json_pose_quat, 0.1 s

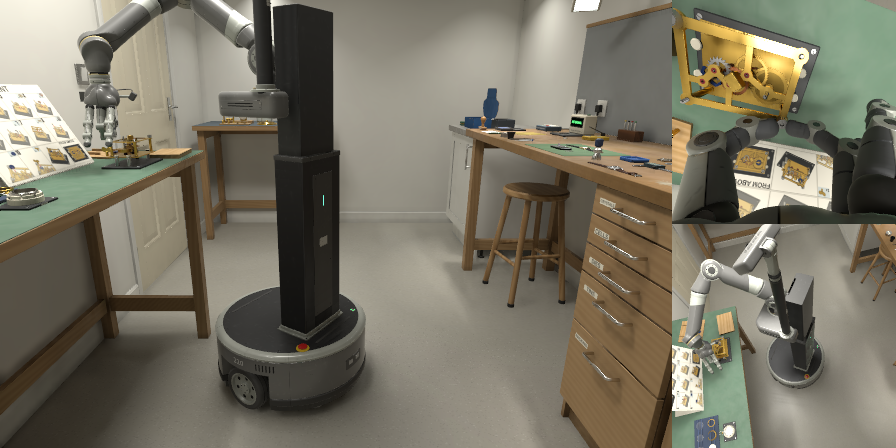R 398 421 973, 0 0 -100, -71 71 0, 7, tips 0 -18 157, 30 112 168, 0 12 159, -30 112 167. Base. Camera -1026 1202 1130, 53 -79 -30, -83 -56 0
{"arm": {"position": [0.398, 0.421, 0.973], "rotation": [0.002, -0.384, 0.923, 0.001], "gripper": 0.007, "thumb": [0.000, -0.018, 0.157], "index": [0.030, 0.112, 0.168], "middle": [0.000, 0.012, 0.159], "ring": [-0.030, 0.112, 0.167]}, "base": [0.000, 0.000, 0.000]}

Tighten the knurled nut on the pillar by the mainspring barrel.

{"arm": {"position": [0.397, 0.421, 0.971], "rotation": [0.002, -0.179, 0.984, 0.000], "gripper": 0.000, "thumb": [0.000, -0.004, 0.149], "index": [0.030, 0.105, 0.172], "middle": [0.000, -0.009, 0.146], "ring": [-0.030, 0.104, 0.172]}}
